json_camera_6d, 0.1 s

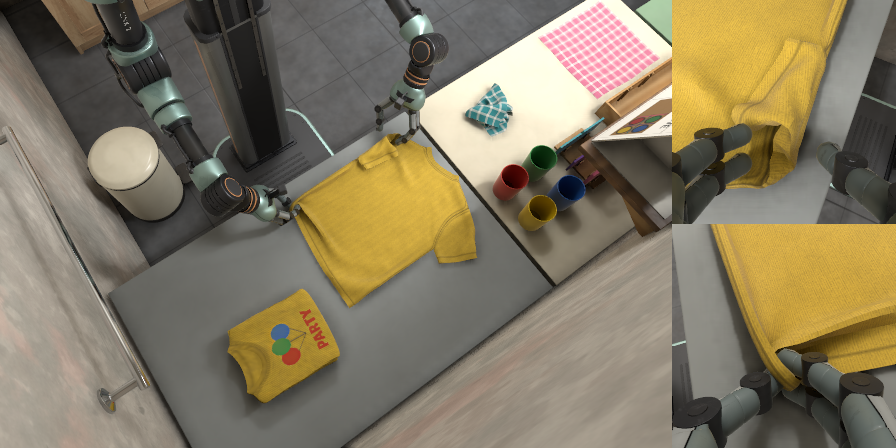R -112 -39 1254, 55 9 83, 33 89 -31, 0, tips 0 -6 145, 12 3 147, -12 5 148. L 144 -240 1311, -30 69 65, -83 -53 18, 46, tips 0 32 145, 12 -31 147, -12 -31 146. Base. Camera 1197, 1 -33 -94
{"right": {"position": [-0.112, -0.039, 1.254], "rotation": [0.770, -0.441, -0.460, 0.327, 0.893, -0.309], "gripper": 0.000, "thumb": [0.000, -0.006, 0.145], "index": [0.012, 0.003, 0.147], "middle": [-0.012, 0.005, 0.148]}, "left": {"position": [0.144, -0.240, 1.311], "rotation": [-0.468, 0.489, -0.736, -0.830, -0.529, 0.176], "gripper": 0.046, "thumb": [0.000, 0.032, 0.145], "index": [0.012, -0.031, 0.147], "middle": [-0.012, -0.031, 0.146]}, "base": [0.000, 0.000, 0.000]}

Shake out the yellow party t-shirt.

{"right": {"position": [-0.112, -0.039, 1.254], "rotation": [0.770, -0.441, -0.460, 0.327, 0.893, -0.308], "gripper": 0.000, "thumb": [0.000, 0.021, 0.129], "index": [0.012, -0.020, 0.134], "middle": [-0.012, -0.019, 0.133]}, "left": {"position": [0.150, -0.257, 1.290], "rotation": [-0.468, 0.489, -0.736, -0.830, -0.530, 0.176], "gripper": 0.046, "thumb": [0.000, 0.032, 0.145], "index": [0.012, -0.031, 0.147], "middle": [-0.012, -0.031, 0.146]}, "base": [0.000, 0.000, 0.000]}
